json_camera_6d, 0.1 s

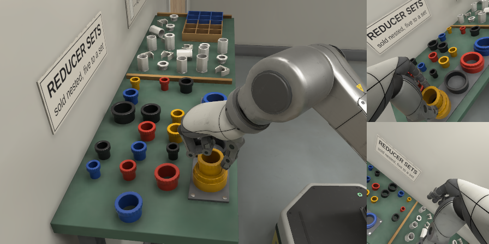R 89 -354 716, 1 79 61, -100 -1 2, 104, tips 9 -10 133, 25 112 135, 7 113 135, -11 113 131. L 47 59 584, 7 71 70, 88 29 -37, 25, tips 14 -22 134, 17 -78 135, 7 -49 68, -11 -46 60. Camera 469, 0 -79 -61
{"right": {"position": [0.089, -0.354, 0.716], "rotation": [-0.018, 0.609, -0.793, -1.000, -0.005, 0.019], "gripper": 0.104, "thumb": [0.009, -0.010, 0.133], "index": [0.025, 0.112, 0.135], "middle": [0.007, 0.113, 0.135], "ring": [-0.011, 0.113, 0.131]}, "left": {"position": [0.047, 0.059, 0.584], "rotation": [0.464, -0.645, 0.607, 0.883, 0.286, -0.372], "gripper": 0.025, "thumb": [0.014, -0.022, 0.134], "index": [0.017, -0.078, 0.135], "middle": [0.007, -0.049, 0.068], "ring": [-0.011, -0.046, 0.060]}}

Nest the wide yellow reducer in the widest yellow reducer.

{"right": {"position": [0.089, -0.354, 0.716], "rotation": [-0.019, 0.608, -0.793, -1.000, -0.006, 0.019], "gripper": 0.104, "thumb": [0.009, -0.010, 0.133], "index": [0.025, 0.112, 0.135], "middle": [0.007, 0.113, 0.135], "ring": [-0.011, 0.113, 0.131]}, "left": {"position": [0.047, 0.068, 0.591], "rotation": [0.362, -0.674, 0.644, 0.931, 0.223, -0.291], "gripper": 0.010, "thumb": [0.016, -0.048, 0.127], "index": [0.020, -0.052, 0.128], "middle": [0.007, -0.049, 0.068], "ring": [-0.011, -0.046, 0.060]}}
